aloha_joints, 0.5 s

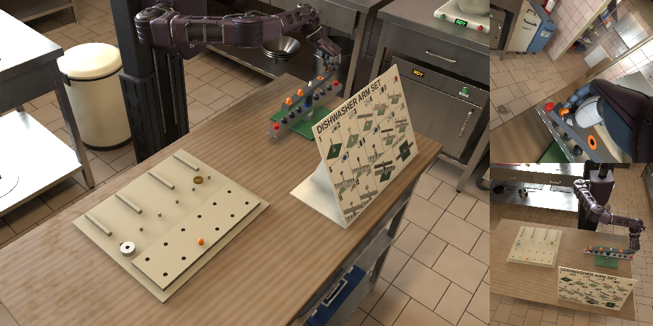R joints 97 -10 -99 73 58 -75 81, 544 189 133, 8 -4 -100, 99 13 8, 5, tips 13 31 104, 20 50 105, 5 46 105, -9 36 47, -18 35 43. Torso joints 674. Base. Camera 957 -1120 913, -36 64 -68, 86 51 1
[1.687, -0.173, -1.735, 1.266, 1.006, -1.317, 1.418, 0.06, 0.013, 0.031, 0.104, 0.020, 0.050, 0.105, 0.005, 0.046, 0.105, -0.009, 0.036, 0.047, -0.018, 0.035, 0.043, 0.674, 0.000, 0.000, 0.000]

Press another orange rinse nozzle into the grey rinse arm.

[1.694, -0.144, -1.704, 1.273, 1.006, -1.301, 1.408, 0.00, 0.015, 0.048, 0.098, 0.017, 0.035, 0.099, 0.005, 0.043, 0.103, -0.009, 0.035, 0.047, -0.018, 0.035, 0.042, 0.673, 0.000, 0.000, 0.000]
